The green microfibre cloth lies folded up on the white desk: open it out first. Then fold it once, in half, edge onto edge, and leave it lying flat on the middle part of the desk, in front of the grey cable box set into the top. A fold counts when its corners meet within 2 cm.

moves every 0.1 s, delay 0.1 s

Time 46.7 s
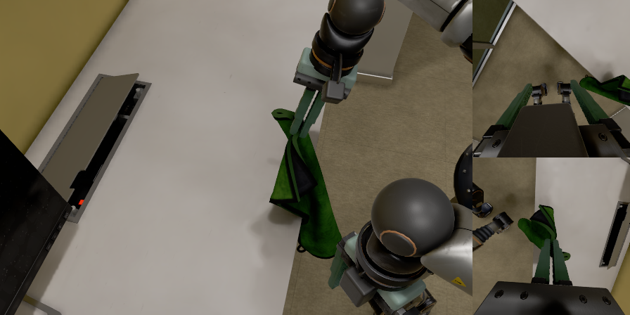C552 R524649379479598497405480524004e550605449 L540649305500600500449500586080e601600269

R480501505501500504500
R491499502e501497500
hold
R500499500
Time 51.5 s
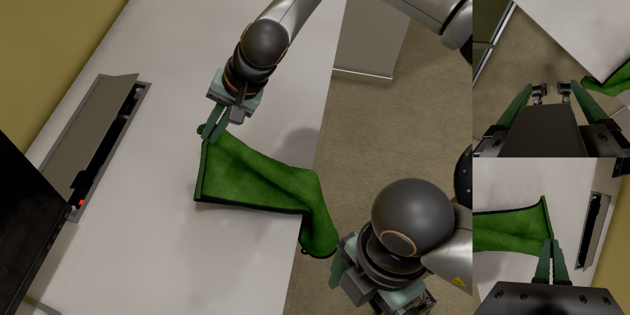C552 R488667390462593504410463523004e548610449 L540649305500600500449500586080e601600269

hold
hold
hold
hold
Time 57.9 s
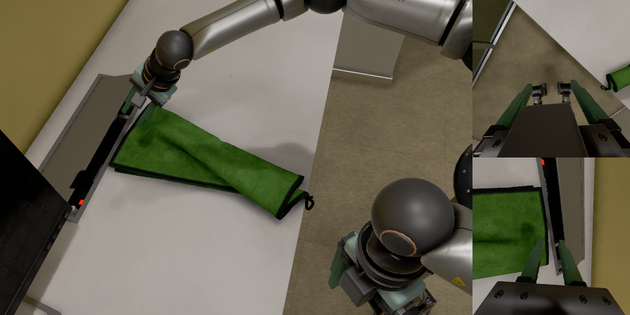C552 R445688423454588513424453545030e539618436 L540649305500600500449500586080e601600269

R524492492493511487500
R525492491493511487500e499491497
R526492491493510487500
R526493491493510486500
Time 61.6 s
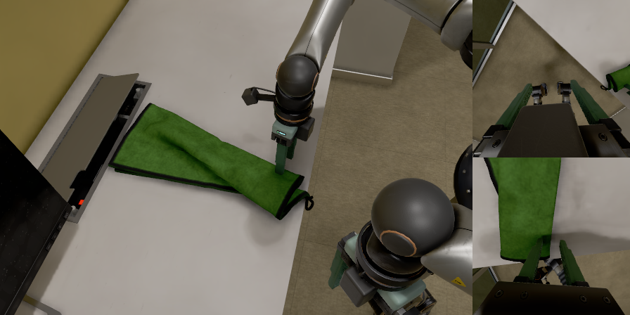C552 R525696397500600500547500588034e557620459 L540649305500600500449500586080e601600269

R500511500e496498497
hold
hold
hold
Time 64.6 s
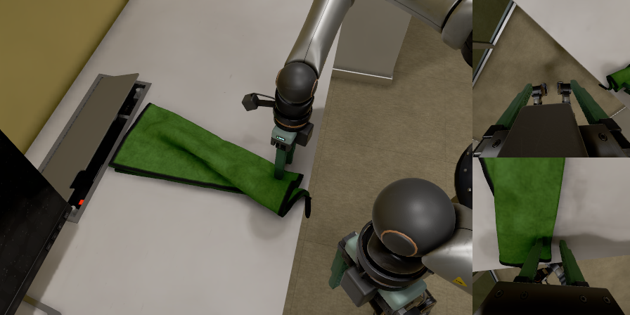C552 R525699397499600499547501588034e557619458 L540649305500600500449500586080e601600269

R500501499501500499481
R500501499
R499501499500500500484
R499501499500500500500
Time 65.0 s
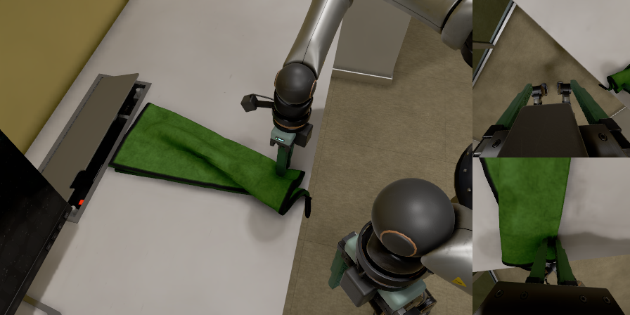C552 R525699397500600500547500588010e556619458 L540649305500600500449500586080e601600269

R499501499
hold
R500499500
R499491498
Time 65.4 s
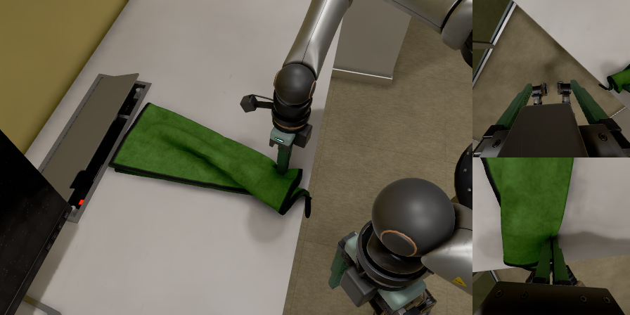C552 R525699396500600500547500588003e556619457 L540649305500600500449500586080e601600269

R498483496
R498479496
R499481497
R499488498
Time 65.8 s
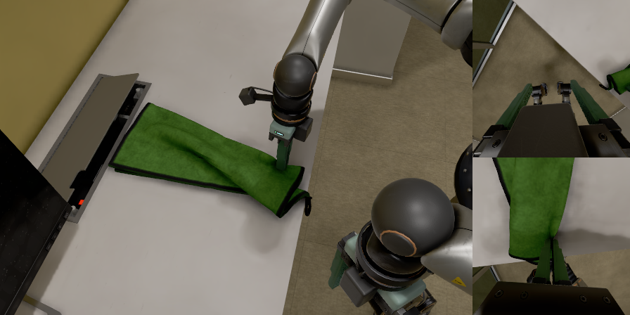C552 R524692395500600500547500588003e556618457 L540649305500600500449500586080e601600269

hold
hold
hold
hold
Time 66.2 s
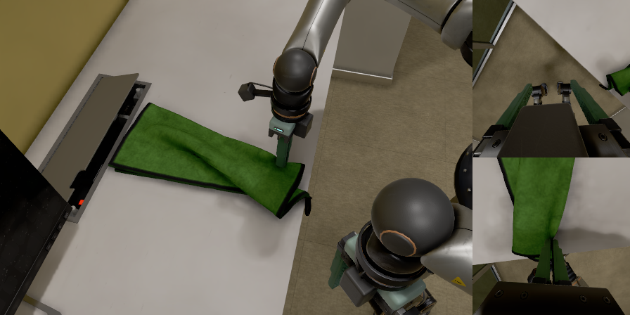C552 R524690394500600500547500588003e555618457 L540649305500600500449500586080e601600269

hold
hold
hold
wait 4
R498492501500499500500
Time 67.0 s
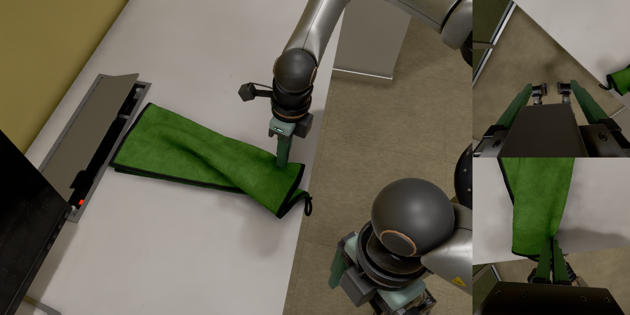C552 R524690394500600500547500588003e555618457 L540649305500600500449500586080e601600269

R495482502
R492471503500498500500
R491464504500497500500
R492463508500497500500
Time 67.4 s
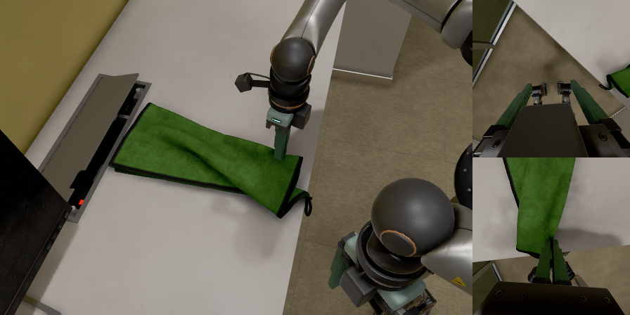C552 R521681395500600500545500589003e556617458 L540649305500600500449500586080e601600269

R494466514499496500500
R501480523495495502500
R509496530491494503500e539523526 Le501500500
R513509532490493504500e546530525
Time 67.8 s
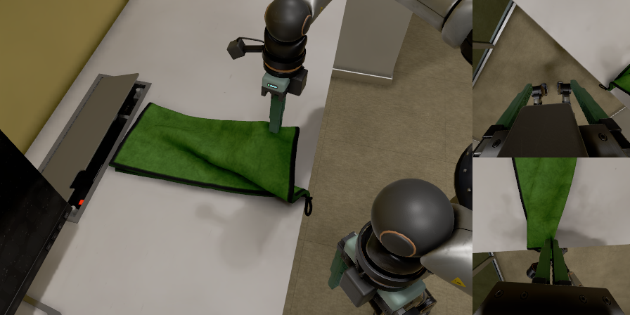C552 R520670401499600496540504591003e561618461 L540649305500600500449500586080e601600269

R514517529490493503500e546532519
R513522525492494503500
R511524520493495503500
R510526516494495503500
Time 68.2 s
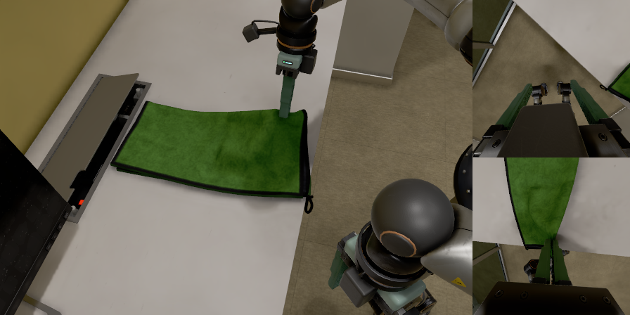C552 R525676413496598481531520593003e580630471 L540649305500600500449500586080e601600269

R510526514494495503500
R508522511495496503500e526513501
R506517508497497502500e519511500
R502509504498498501500
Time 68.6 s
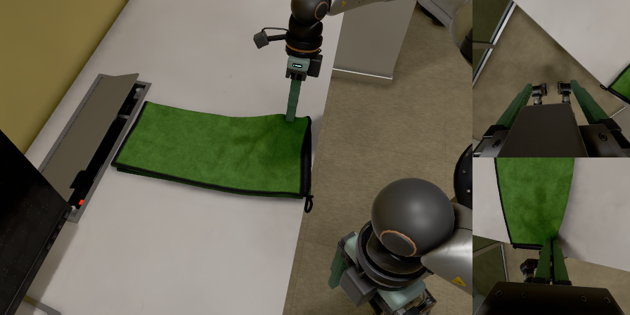C552 R529686419493596472524529593003e594636473 L540649305500600500449500586080e601600269

hold
hold
hold
R501508501498500501500
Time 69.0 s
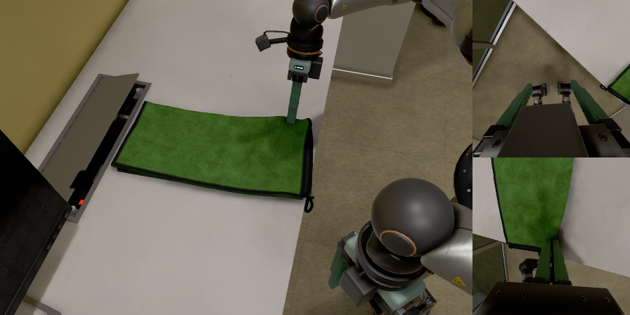C552 R530689420493595470522531592003e596638473 L540649305500600500449500586080e601600269

R502517503496500501500
R502520505496500501500
R501518504496500501511
R501511503
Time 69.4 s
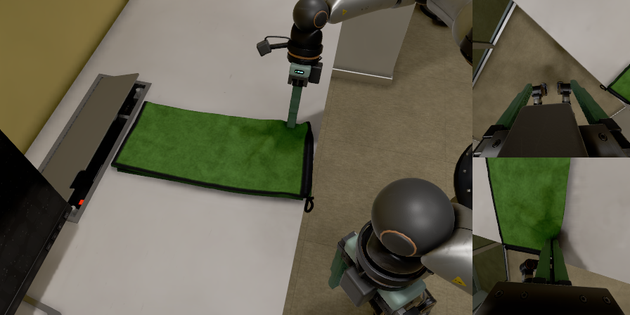C552 R530695422492593465522536591004e600639473 L540649305500600500449500586080e601600269

R501503502499500501517
R500499502e503504499
R500498502
R501498503
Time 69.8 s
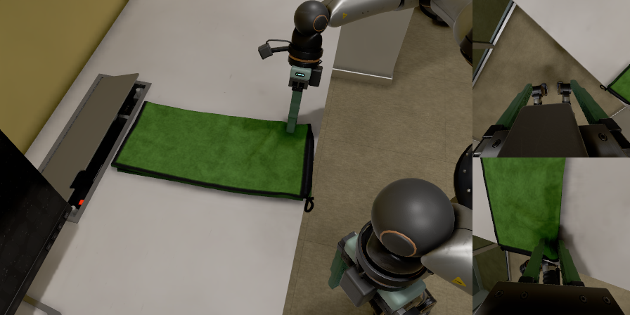C552 R531697422491593463522538590026e601641472 L540649305500600500449500586080e601600269

R501495504
R502485505
R502477503501500499500
R500478493507500498500e485491502
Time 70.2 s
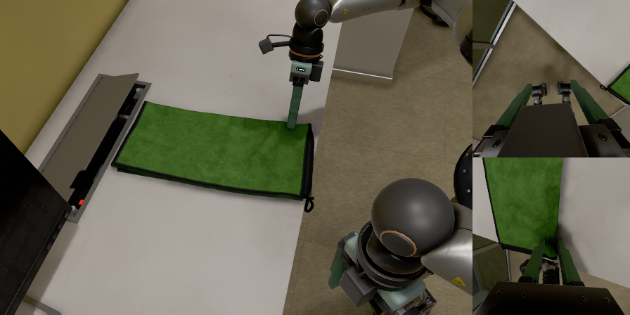C552 R531692424491593464522537590026e602639473 L540649305500600500449500586080e601600269

R497483482513500496500e466487501
R496488475516500495500e453479499
R496491471517500495500
R496494469516500496500
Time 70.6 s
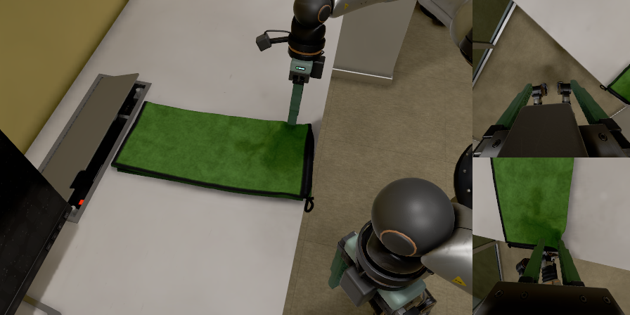C552 R530685417496598483523518596026e584631472 L540649305500600500449500586080e601600269

R495496466515500496503
R493499458509499497500
R491502451502498499500
R491504448499497500500
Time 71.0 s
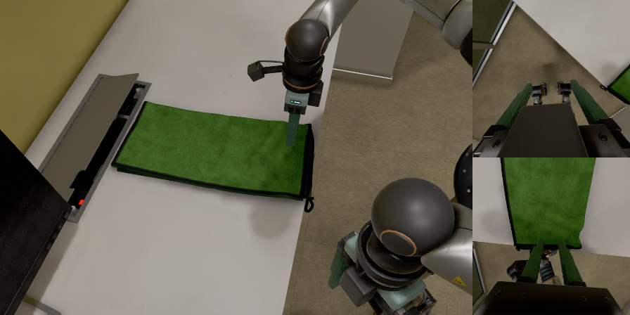C552 R528684403500600500523500597029e565621464 L540649305500600500449500586080e601600269

R491504449499497500503
R493503460e470485469
R496502474e482490479
R498501488e493494491
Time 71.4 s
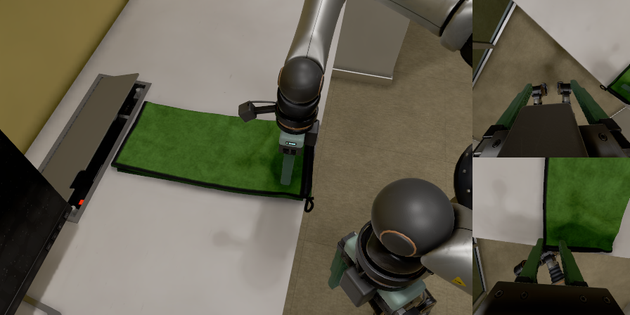C552 R525686382501600501519499598032e546612447 L540649305500600500449500586080e601600269

hold
hold
hold
R500500500500499500500
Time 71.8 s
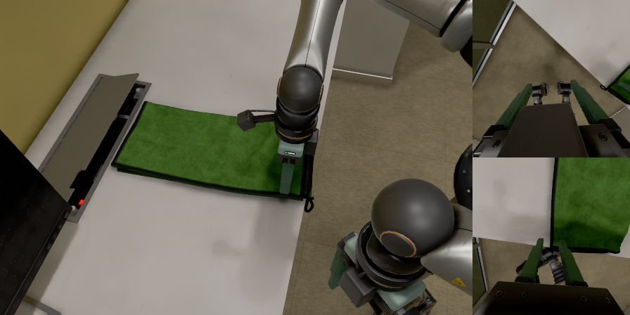C552 R525686380500600500519500598032e546612446 L540649305500600500449500586080e601600269

hold
R499505500500499500500
R499515500500497500500
R499522499500496501500
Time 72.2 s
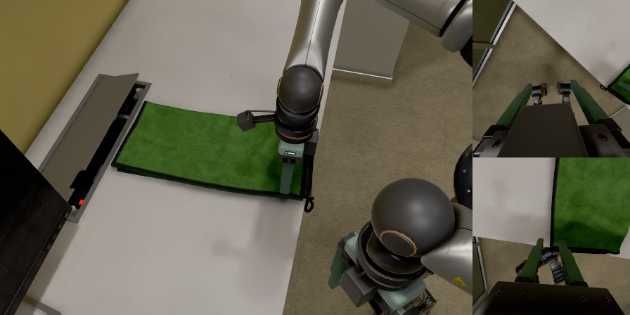C552 R524687380500600500518500598032e545613446 L540649305500600500449500586080e601600269

R499525499500497501500
R499523499500498500500
R500520499
R500514499
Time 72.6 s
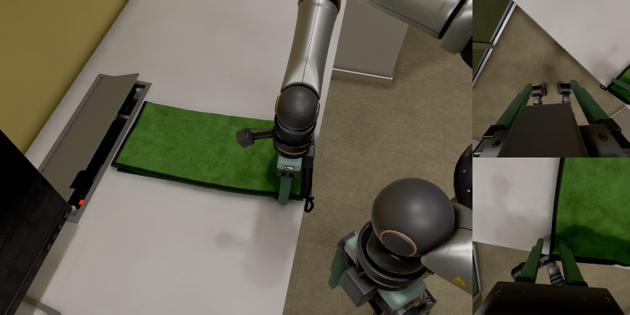C552 R524697380500600500514500599032e544614444 L540649305500600500449500586080e601600269

hold
hold
hold
hold
R500501500
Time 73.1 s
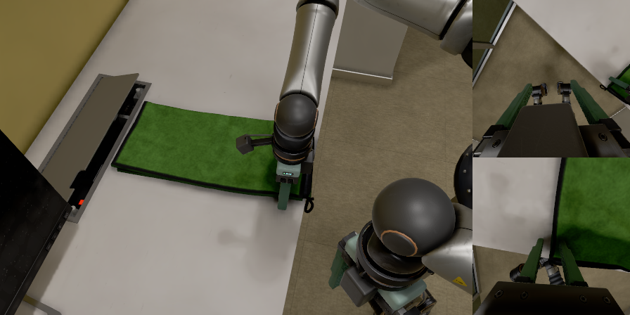C552 R524699379500600501513499599032e543615443 L540649305500600500449500586080e601600269

R500498500499500500489
R500498501
R501499502499500500480
R501500503
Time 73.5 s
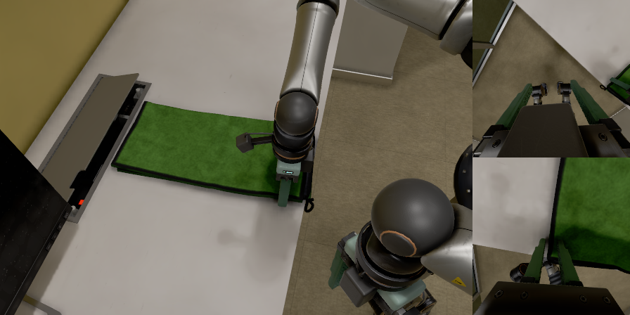C552 R524698380500600500513500599014e544615444 L540649305500600500449500586080e601600269

R500500503500500500493
R500500503500500500494
R500500502
hold
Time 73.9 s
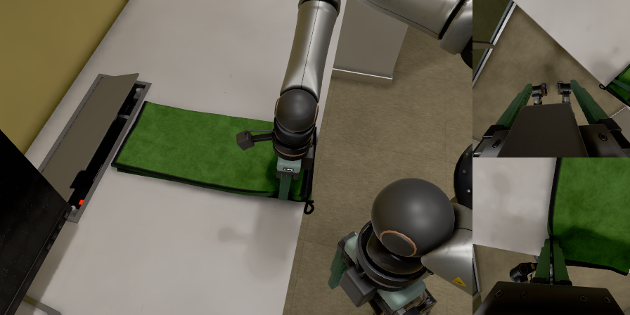C552 R524698381500600500513500599004e545615445 L540649305500600500449500586080e601600269

R500499501
R501491503
R501483504
R501480505500500500495
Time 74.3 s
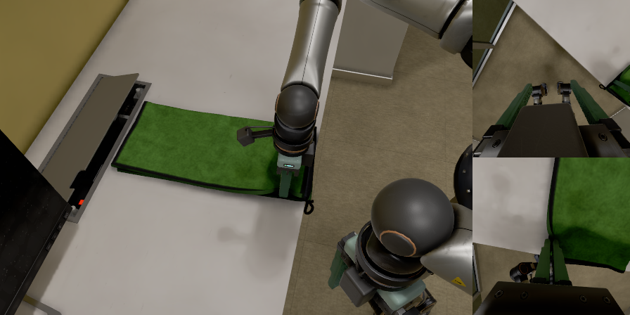C552 R525696382500600500514500599003e546615446 L540649305500600500449500586080e601600269

R501481504
R500489503
hold
R500500500
